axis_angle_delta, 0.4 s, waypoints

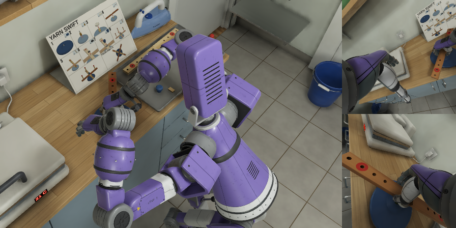R 495 41 99, 3 -5 -100, 82 58 0, 30, tips 14 24 124, 24 68 125, 6 69 125, -10 43 56. L 375 279 336, 0 0 -100, -100 0 0, 96, tips 15 12 123, 21 -106 124, 4 -106 125, -13 -107 122. Base. Camera -130 843 1465, 25 -55 -80, -86 -50 8

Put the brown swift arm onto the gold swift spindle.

right position: 0.0 0.0 -0.2; rotation: -0.63 -0.77 -0.14 0.2; gripper: 1.6; thumb: 0.1 0.0 0.0; index: 0.0 -0.1 0.0; middle: 0.0 -0.1 0.0; ring: 0.0 0.0 0.0
left position: 0.0 0.0 0.0
base: 0.0 0.0 0.0
